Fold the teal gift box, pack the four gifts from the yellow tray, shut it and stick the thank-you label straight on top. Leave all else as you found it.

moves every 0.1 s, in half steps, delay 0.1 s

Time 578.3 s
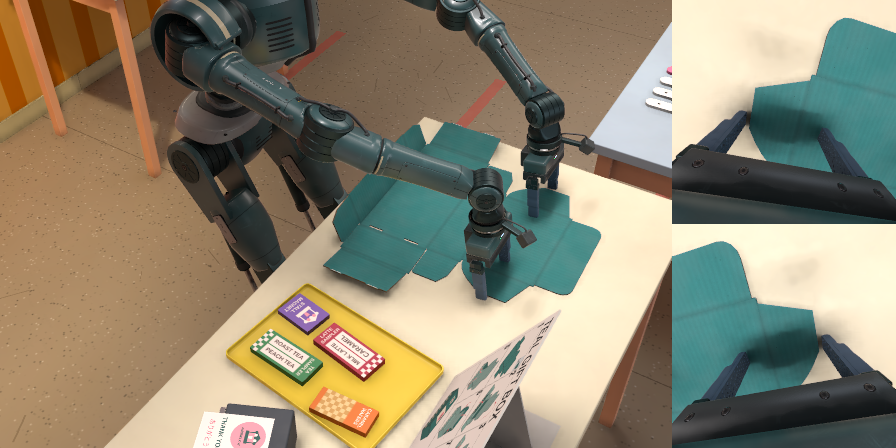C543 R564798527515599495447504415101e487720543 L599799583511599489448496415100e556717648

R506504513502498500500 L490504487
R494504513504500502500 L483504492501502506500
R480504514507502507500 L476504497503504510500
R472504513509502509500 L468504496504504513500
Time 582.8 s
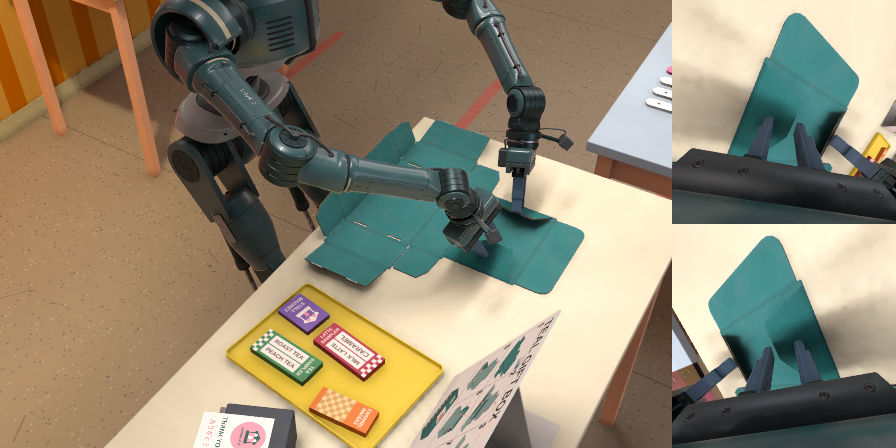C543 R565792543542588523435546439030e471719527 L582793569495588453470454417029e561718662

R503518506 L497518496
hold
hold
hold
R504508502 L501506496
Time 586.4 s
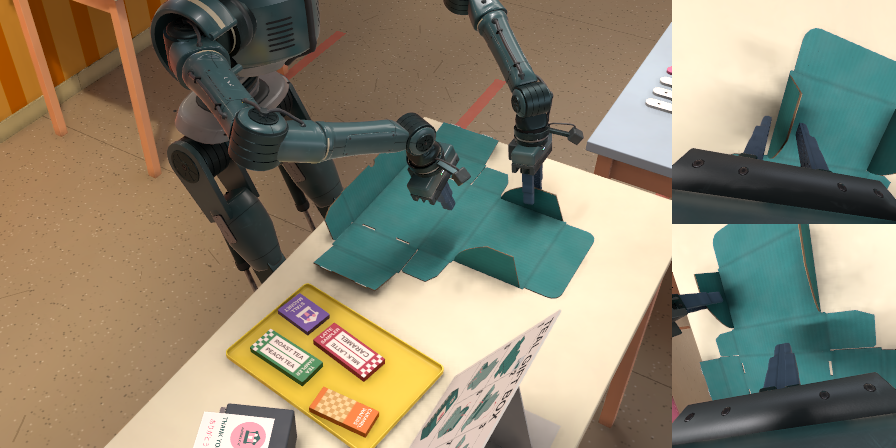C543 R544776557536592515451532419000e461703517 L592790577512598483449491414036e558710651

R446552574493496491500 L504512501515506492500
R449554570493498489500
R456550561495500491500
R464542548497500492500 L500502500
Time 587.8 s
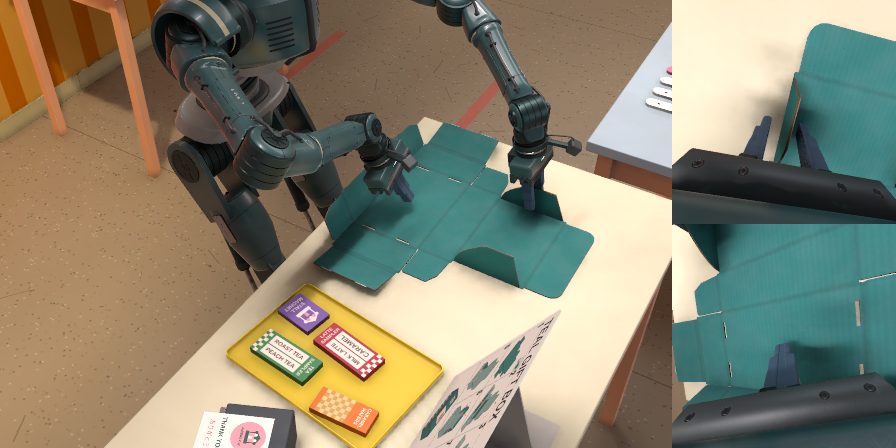C543 R528792579544589508456529415000e462715520 L593793577517598494446505416036e554712644

hold
hold
R500516500 L500508500502500500486
R498530500 L498516500
R498538500 L496522499
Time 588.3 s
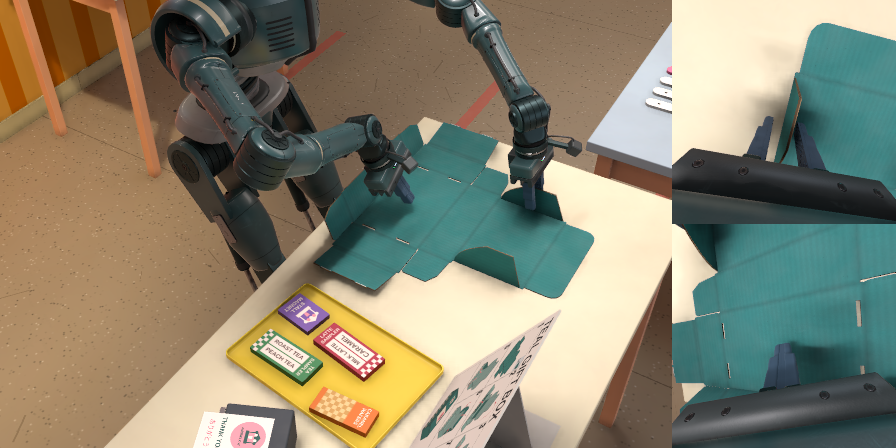C543 R528794579544589508456529415000e462715520 L593794577517598495446505416026e554712644

R498532500 L498520502
R500522500 L500512502
hold
hold
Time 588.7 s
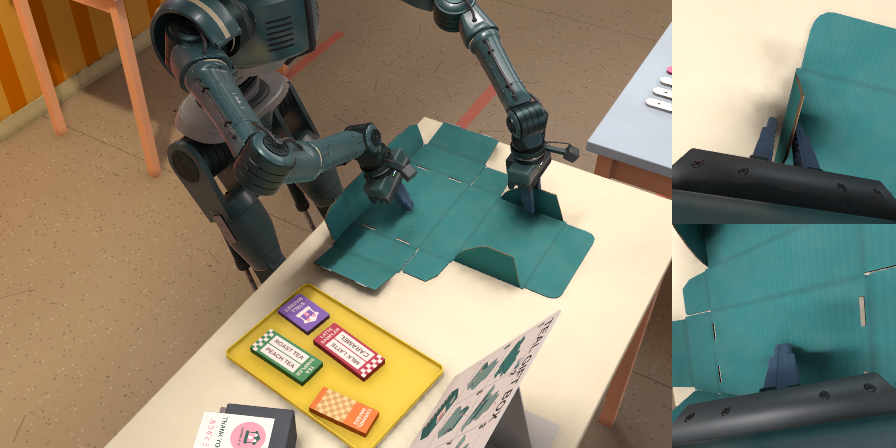C543 R528797579545589508457529415000e462719520 L592797577517598495446505416022e553714643

L500502498500500500478
hold
hold
hold
hold
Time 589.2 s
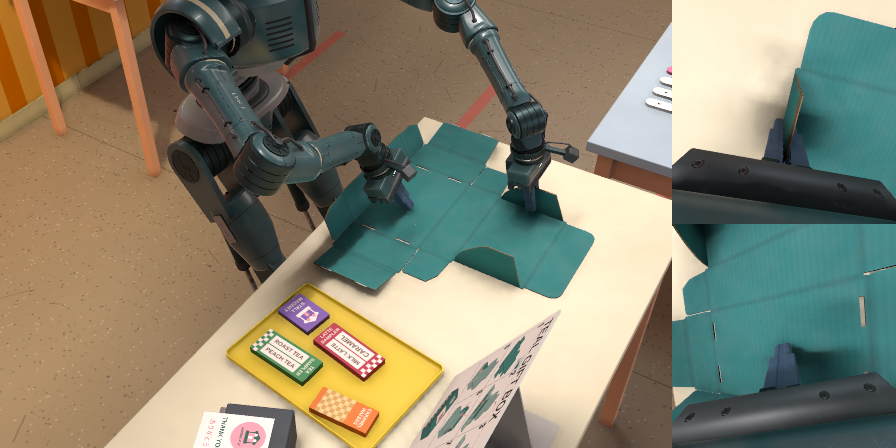C543 R528797579545589508457529415000e462719520 L592797577517598495446505416003e553715643

hold
L500496500498500500500
L498474502493498491500
L493448505490498483500
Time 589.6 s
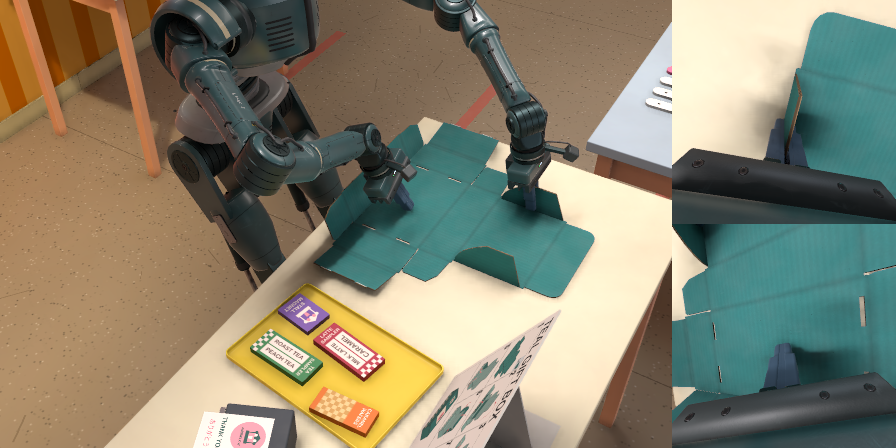C543 R528797579545589508457529415000e462719520 L592796577518598494446505416003e553714643

L487432510486500480500e534422553
L478432513486500480500
L471434518486500482500
L463436521488500482500
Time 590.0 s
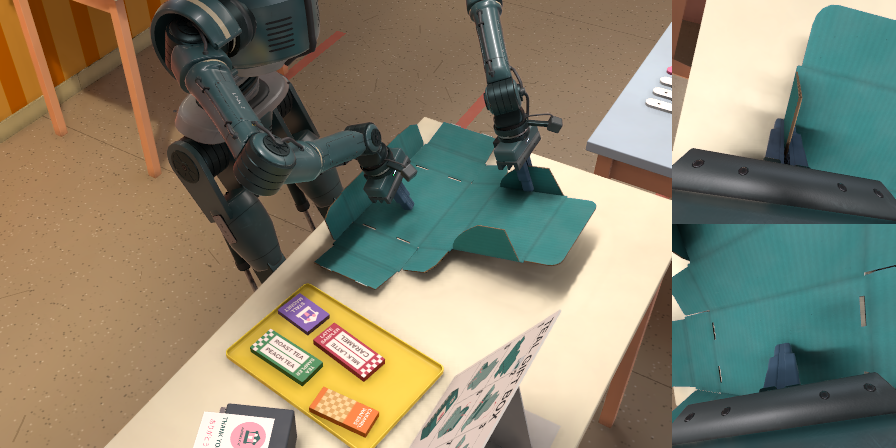C543 R528797579545589508457529415000e462719520 L589784580535592484447505415003e560700654

L458442525488500482500
L454450526488500480500
L452460530488500482500
L448468532488502482500e502472529
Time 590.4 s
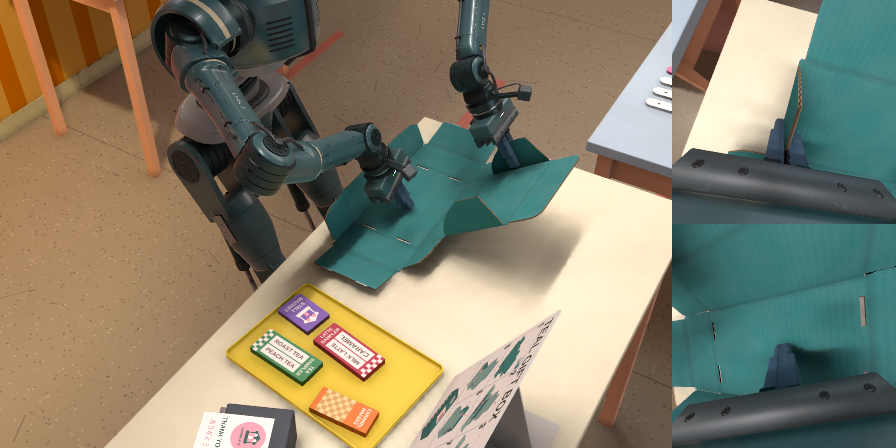C543 R528797579545589508457530415000e462719520 L581773585549583474448504415003e562690663

L445478535488502480500e501482520
L441488537488502480500
L439500536488502480500e508532515
L439510536490502481500e507550505
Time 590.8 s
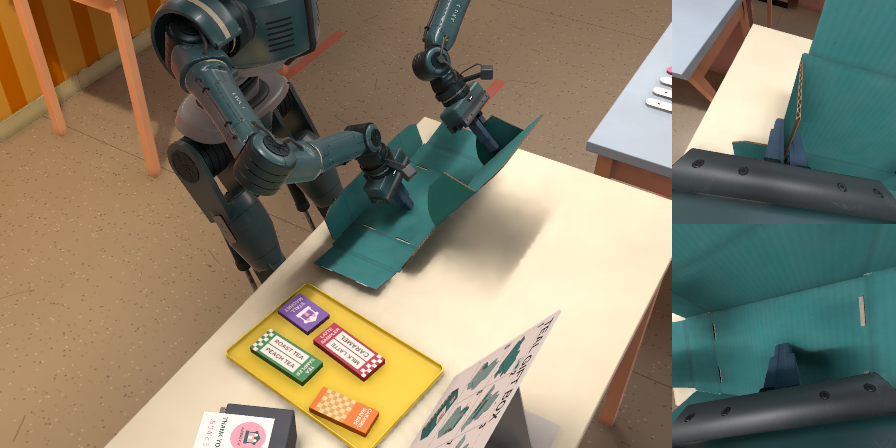C543 R528797579545589508457529415000e462719520 L571767592562570466449503414003e563687668

L441522535490502481500e505552493
L446530531494504485500e502552488
L463528519499504494500e501538492
L483524508
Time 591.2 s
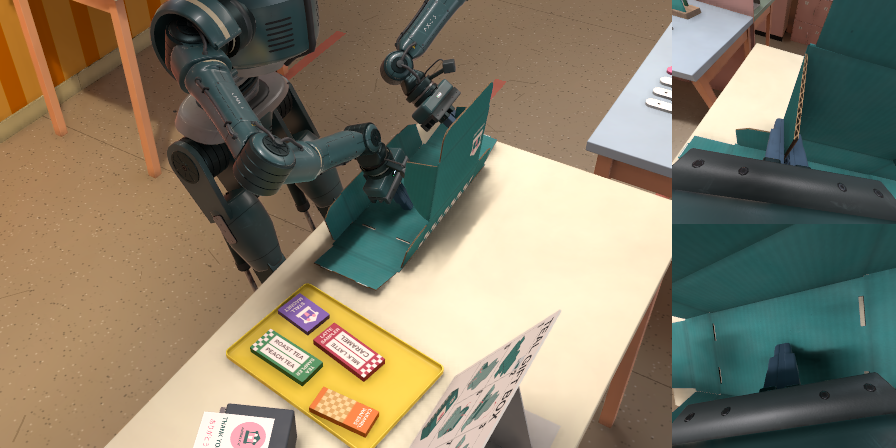C543 R527797579545589508457529415000e462719520 L561768598572555459450501413003e564696668

L494520501
L496518499
L509510491509502507500e503502510
L525502481513502512500e502492514
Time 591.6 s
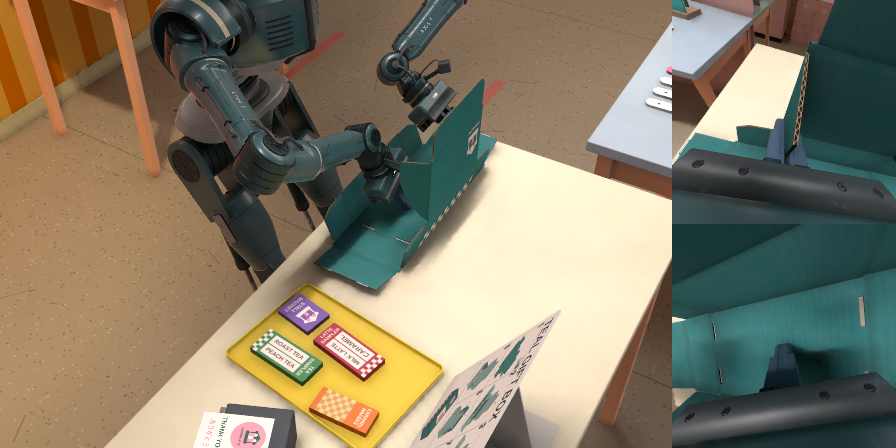C543 R527797579545589508457529415000e462718521 L560768599572555459450501414003e564698668

L538498473512502514500
R498514500 L542496471509502509500
L539500477505500505500
L535502482506498501500
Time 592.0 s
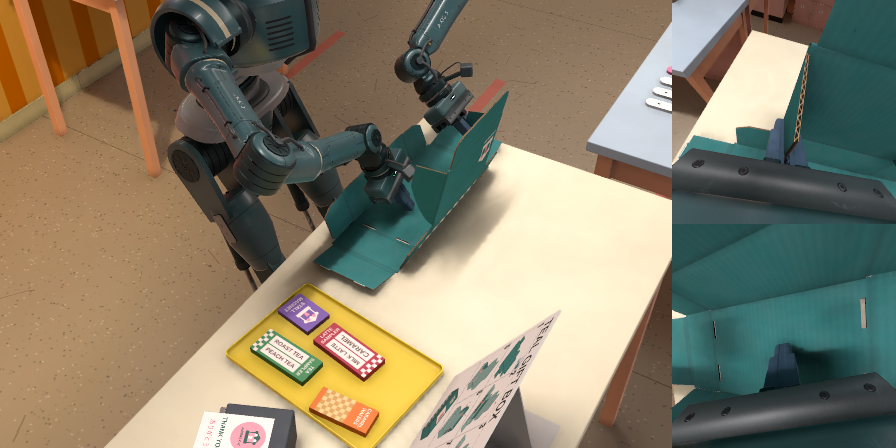C543 R528797579545589508457529415000e462718520 L567768593565566462448501414003e564696671

L524502489
R494510501
R491484493503500504500
R488452482508498503500 L504500502501500496500
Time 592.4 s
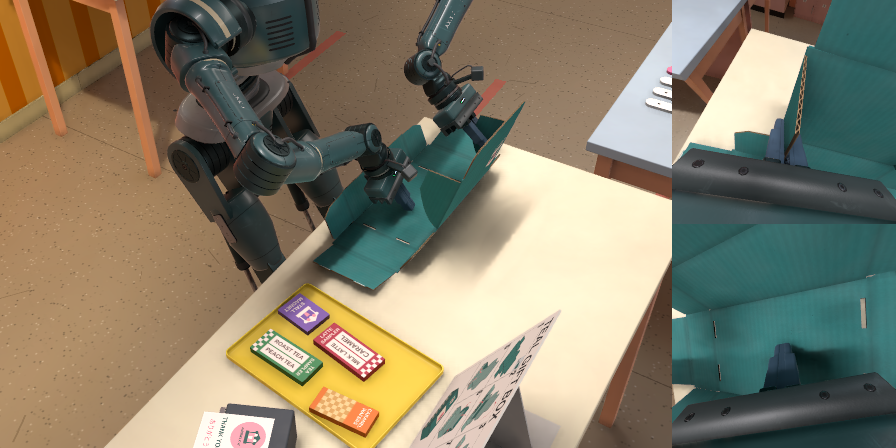C543 R528797579545589508457530415000e462718521 L570769591564568464449502414003e564695671

R491420473510498501500
R490410466510496499500 L500502502
R483426447512496502500
R471452426516498504500
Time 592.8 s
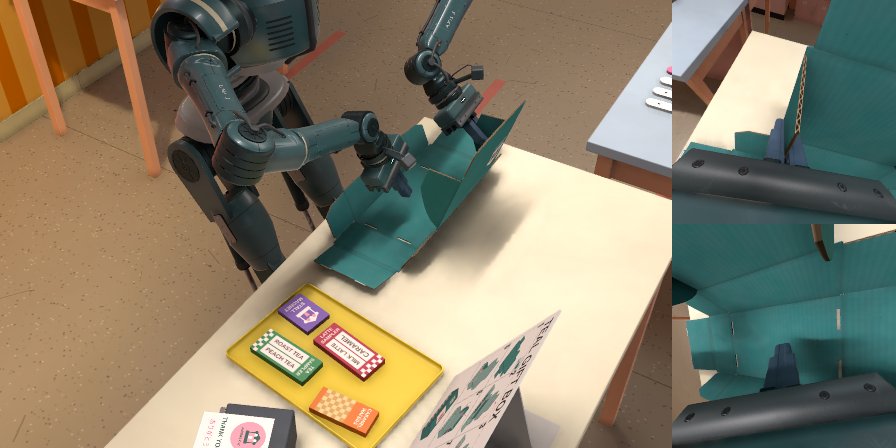C543 R525781573544588515458535416000e454708515 L570769592565567464449503414003e564695671

R467472411517498506500
R468486407517498506500
R472496406517496508500
R478504404517498512500
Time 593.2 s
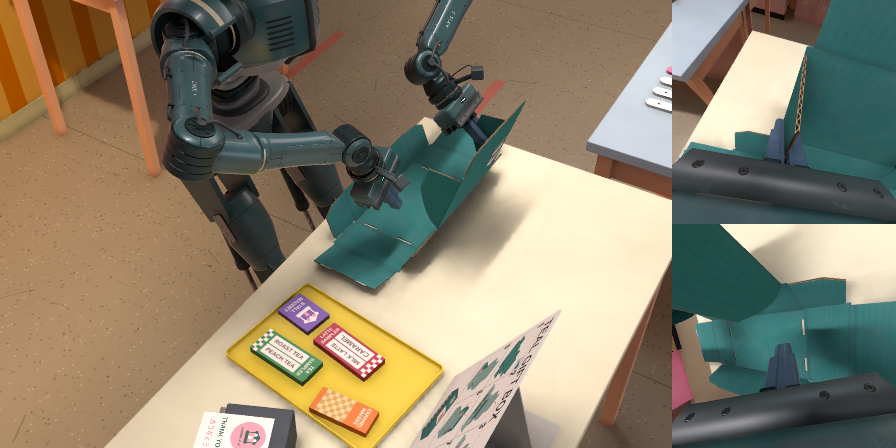C543 R519776555541587527458544421000e436701510 L570769592565567464449503414003e564695671

R490516404516498514500
R502528407516498516500
R506532420516498514500
R506526438513500512500
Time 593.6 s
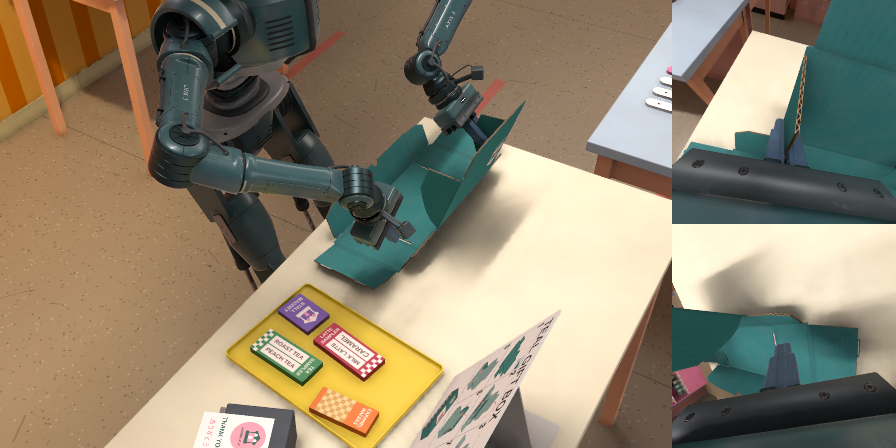C543 R517780535531587538454549426000e430704509 L570769592565567464449503414003e564695671

R503514464505500507500
hold
hold
R500500500500500500500
hold
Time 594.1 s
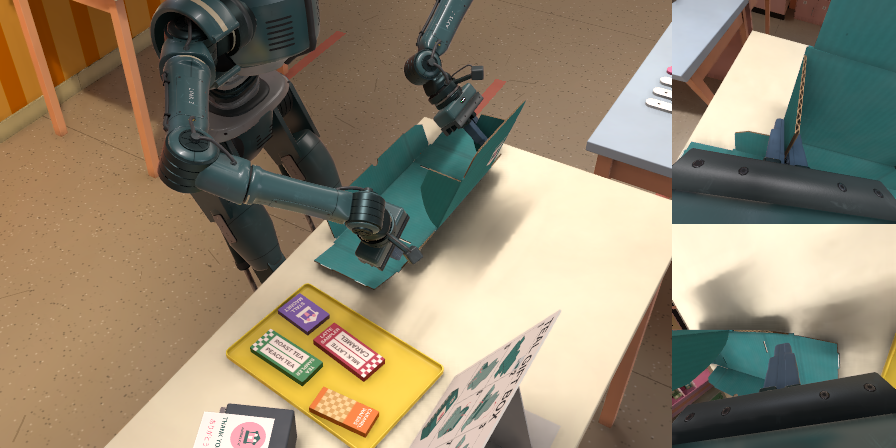C543 R518782529528587542452550428000e433707510 L570769592565567464449503414003e564695671

R500502500
hold
hold
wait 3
R490488529495502495500 L513508492507502507500
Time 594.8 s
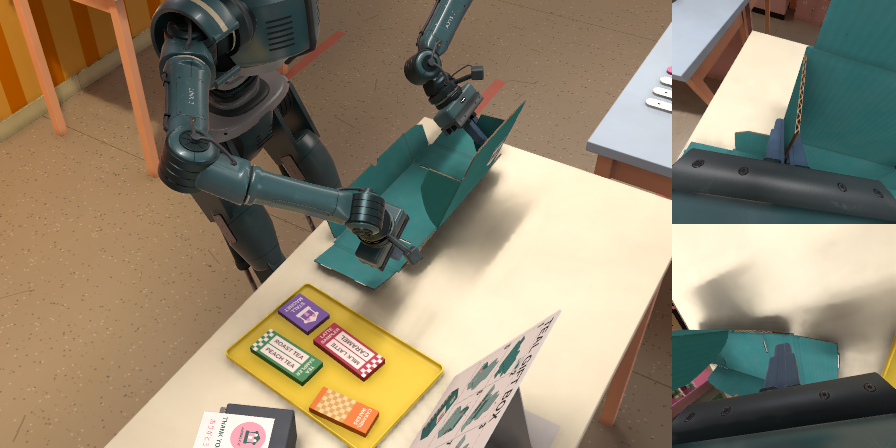C543 R518782529528586542452550428000e433707510 L570769592565567464449503414003e564695671

R480472560489502491500 L527514481514504518500
R473462581486502486500 L533520478517504522500e496488485
R476460590486504486500e468470498 L531524480516504520500e495490479
R494470596485504488500e504474501 L529526482516502520500
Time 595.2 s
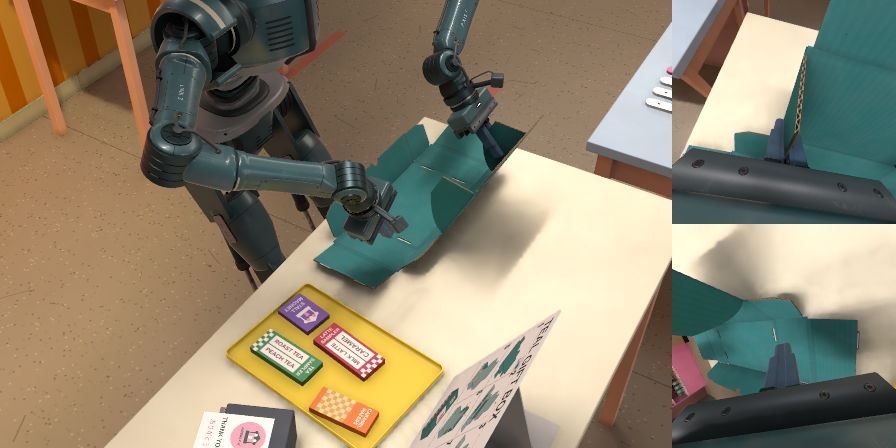C543 R514777541535587534455547425000e427703509 L575771588554578469447504415003e564693670

R515482599485502490500e544482502 L526528483514502518521
R536496599485502494500e584492507 L520522488
R546504595486502496500e603500513 L509510495502500500500
R551514591486502496500e614508523
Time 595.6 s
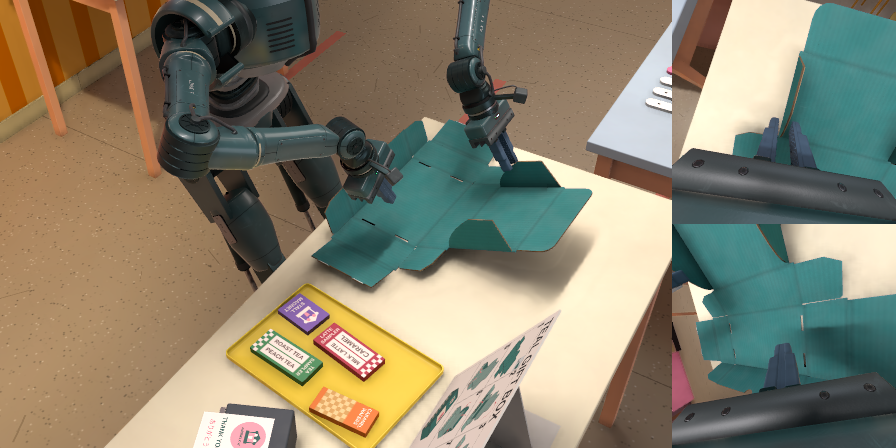C543 R518774562541588523456541420000e434699509 L580776585545586475445504416021e563694666

R551526587486504496500 L500498500500500500500
R547550575486504496500
R539572559486504496500
R529576544488504496500
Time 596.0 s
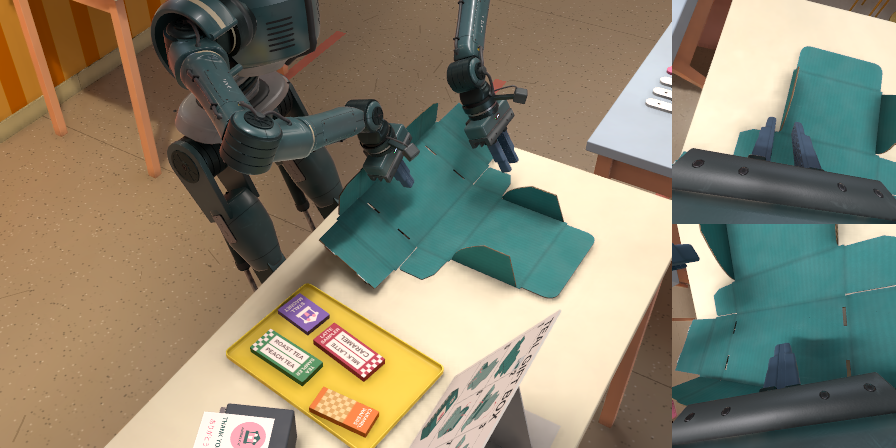C543 R528781578543589513455534417000e458704516 L580776585545586475445504416024e563694665

R522566533490504497500
R512538518494502499500
R503514506
hold
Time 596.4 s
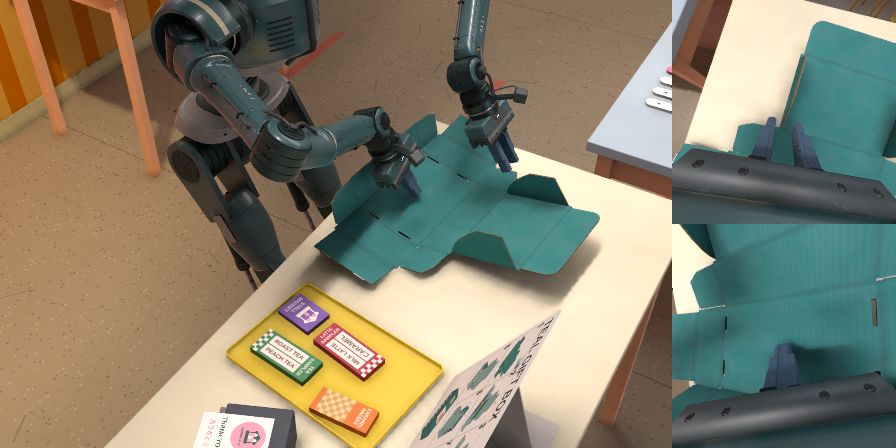C543 R532792584544589507454529416000e469714524 L580776585545586475445505416024e563694665

hold
hold
hold
R500500498
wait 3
R504510502498502500500 L527508481495504493500
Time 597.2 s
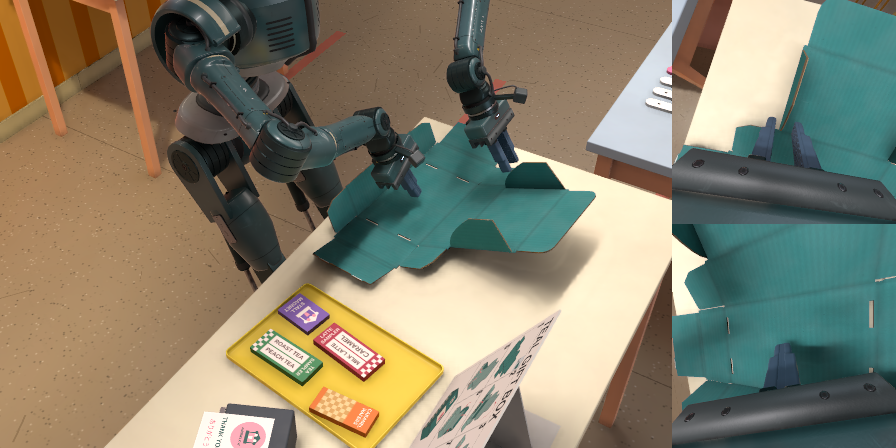C543 R532792584544589507454529416000e469714524 L580776585545586475445504416024e563694665

R507522507498506500500 L549516464492508487500
R509530509500508500500 L555524461490508487500
R509528509500508500500 L547524468491506489500
L533526476493502491500
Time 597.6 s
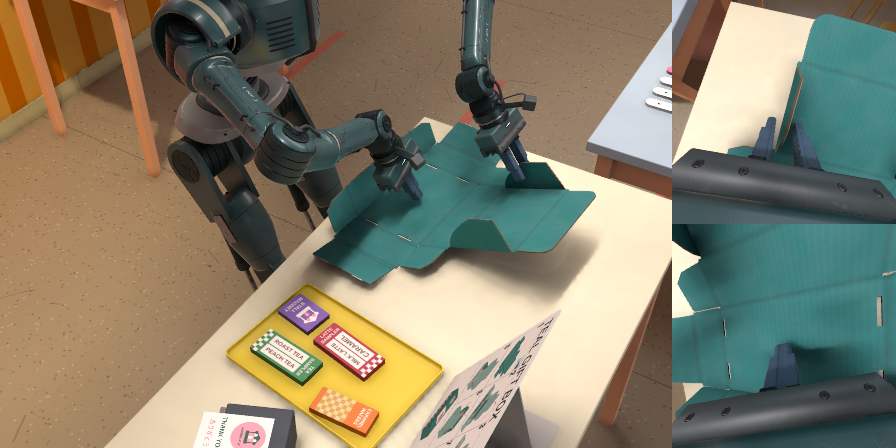C543 R533796585544590505451529418000e470717526 L588779580550581469442504418024e563698663

R500508502 L522526485495500493500
R498508500502500500500 L511518493
L504506497
hold
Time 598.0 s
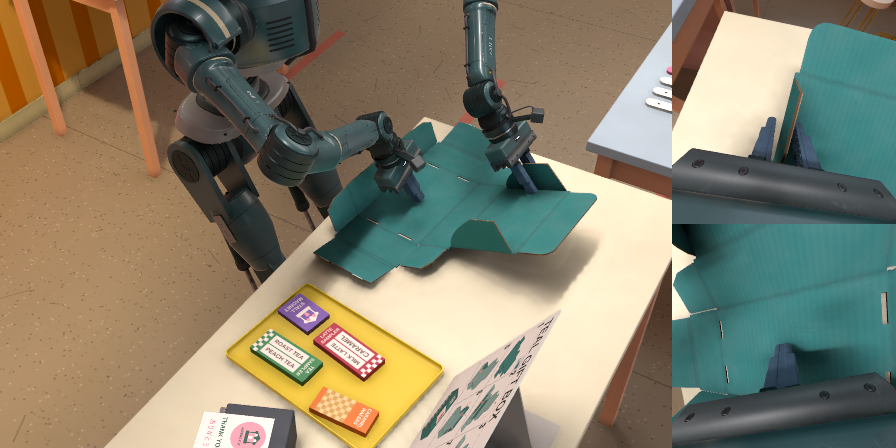C543 R534797586545589504450529419000e471719526 L593783576553578466442504419024e562703660

L500502500500502500476
Le500492500
Re504494501 L500500500500500500500
hold
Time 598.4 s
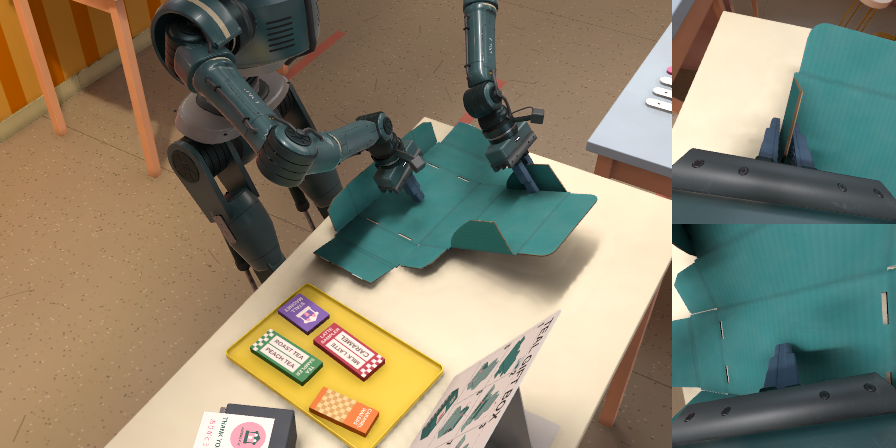C543 R534797586545589504450529419000e471719526 L593784576553578465441504419009e562703660

hold
hold
L500502500500498502500
R492506499500496502500 L500510502505496509500
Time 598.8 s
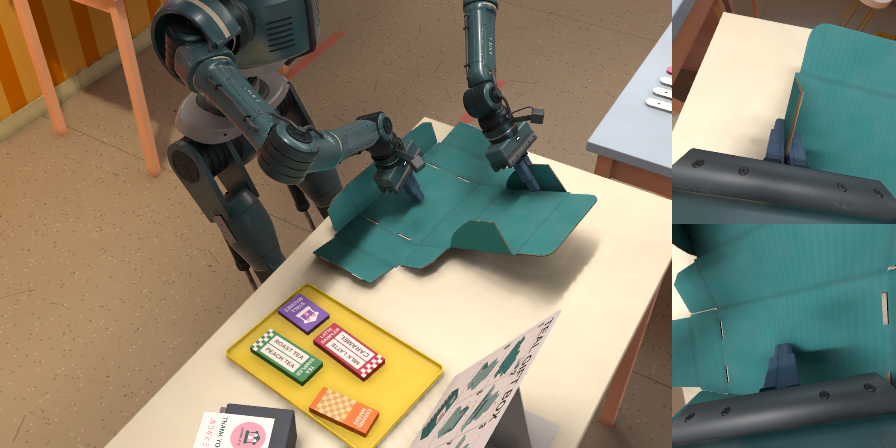C543 R534797586545589504450529419000e471718526 L593783576553577466441505419003e562702660

R486506496500490500500 L497518506510492517500
R483508492500488500500 L497522508514490520500
R483510492500490502500 L495522507516490520500
R487512494 L497522508515490522500
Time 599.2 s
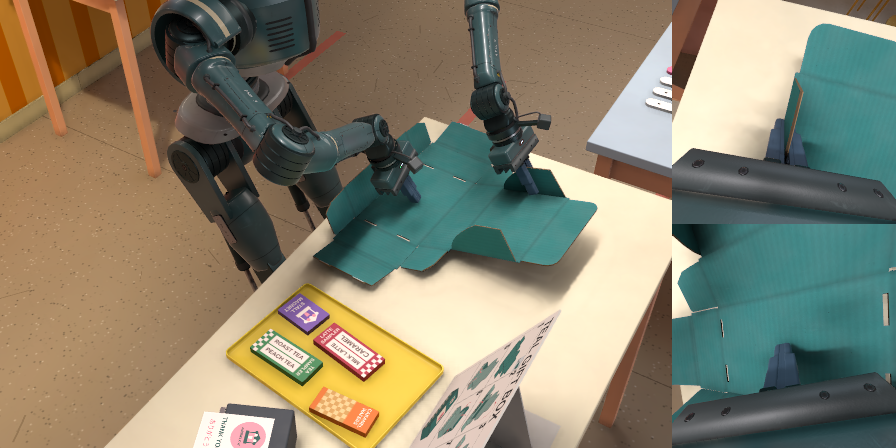C543 R532797585545589507455530416000e470717525 L592787577546585474444504417003e561703658

R492516497500498502500 L497520506517492524500
L498518504517494526500
R496516498 L498518502517496526500
L496516501518498529500
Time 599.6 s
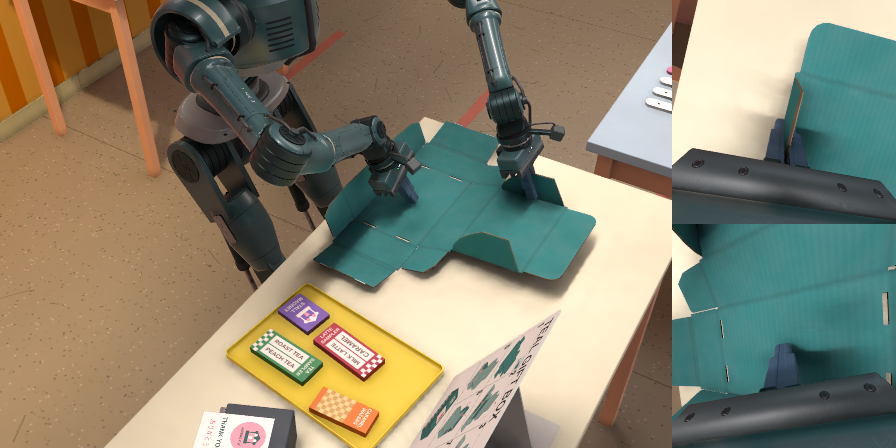C543 R531797585545589508456530415000e469717524 L592791578532594485446505416003e559707653

L494512501518498529500
L490502503519498527500
L485494506517496526500
L479486509513496522500
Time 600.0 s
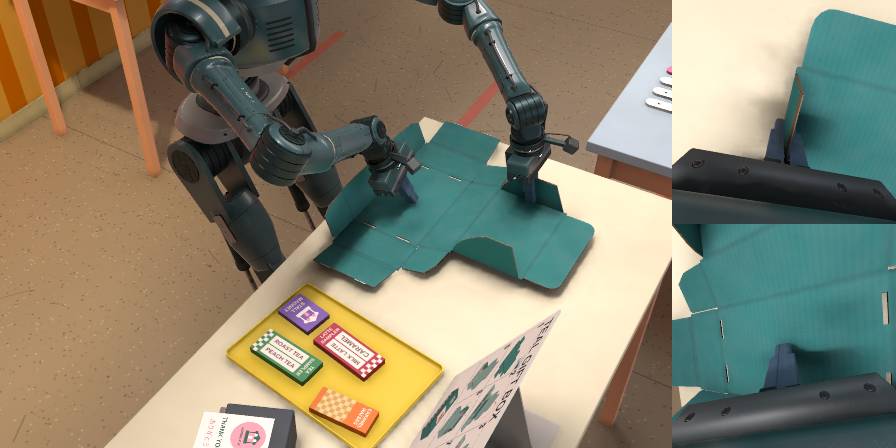C543 R530797585545589508456530415000e469717524 L592793579515599497445506417003e556712646

L474482513510498517500
L472480515507498511500
L470480516505500509500e514476518
L465482518
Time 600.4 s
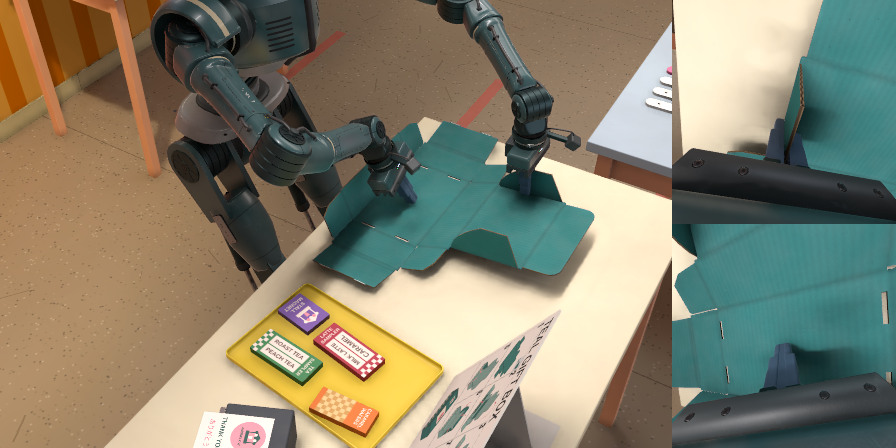C543 R530797585545589508456530415000e468717524 L588789581508600501446505416003e555711646

L465484518503502504500
L472494513
hold
L486508502503504504500
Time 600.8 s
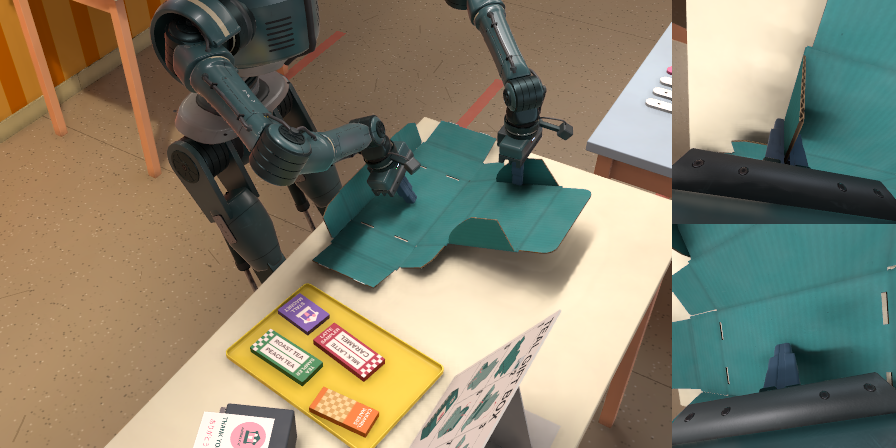C543 R530797585544589508456529415000e468717524 L585785584507600501447505415003e558706651

hold
hold
hold
L490508501501502504527
hold
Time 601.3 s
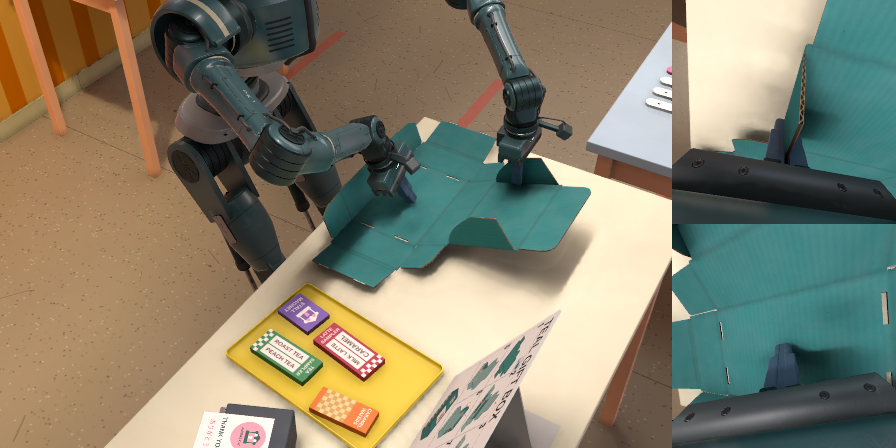C543 R530797585544589508456529415000e468717524 L584785584507600502446506416003e558706651

R504516497
hold
hold
hold
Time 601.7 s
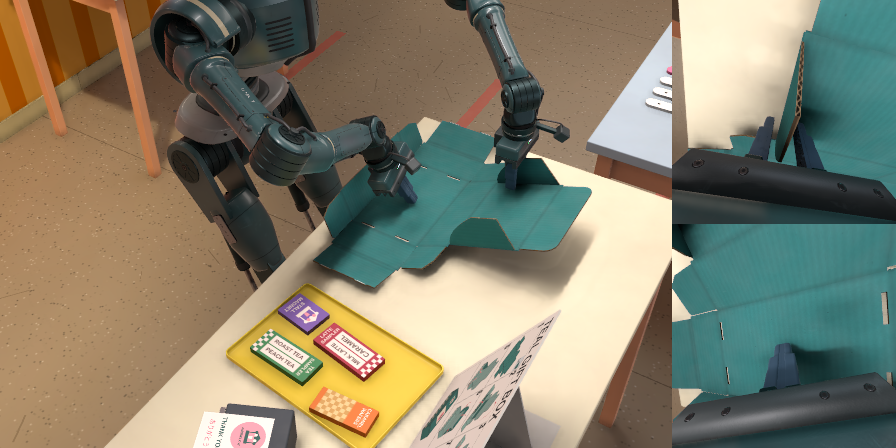C543 R530797585545589508456530415000e468717524 L583785584506600502446505416030e558706651

hold
hold
L498502502
R500516498502498498500 L480500516495500493500
R498514498503496494500 L458496531487500488500
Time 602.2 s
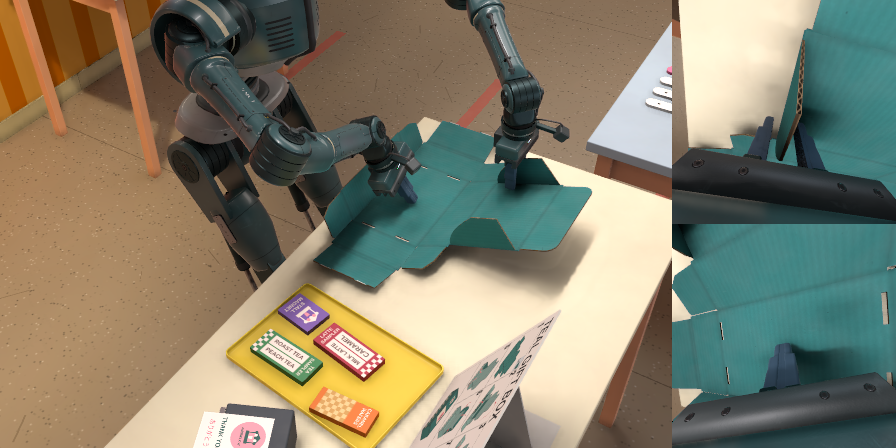C543 R530797585545589508456530415000e469717524 L582785584506600502446505416030e558706651

R498514500503496492500 L440494543483502488500e528462578
R498514500505496493500 L440494545483500490500e521466575
R496514499505496493500 L458498547478498495500e516478577
R496512499505496493500 L480502548473498505500
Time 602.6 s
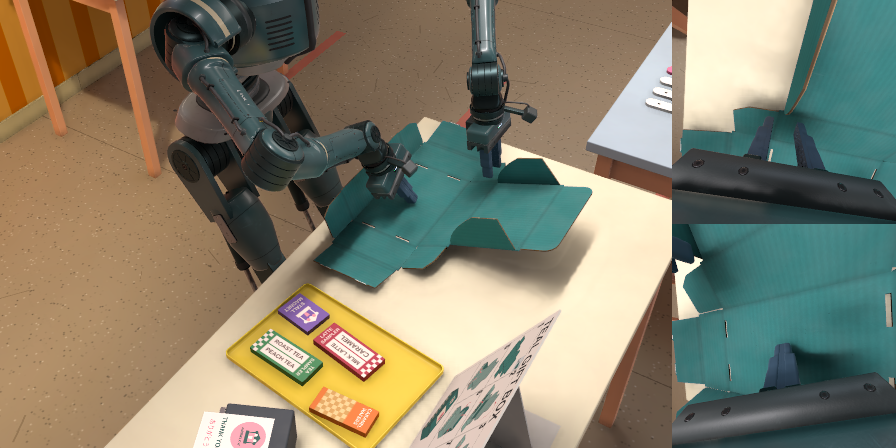C543 R530797585550585512461535415000e465718522 L571784593515598490446500416030e563699665

R496512501505496495500 L504506549468498512500
R494512501505496495500 L518506547467496518500
L526508548467496520500
L528510546467498520500
